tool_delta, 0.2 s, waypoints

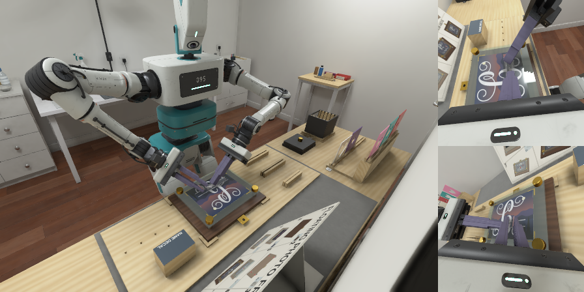R -43 547 587, 83 54 -12, -53 71 -47, 13. L -2 554 624, -53 70 -48, -67 0 75, 0. Base. Camera 626, 2 53 85, 100 -3 0

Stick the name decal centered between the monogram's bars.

R506504493500500500500 L497500505500499500500 B500500500
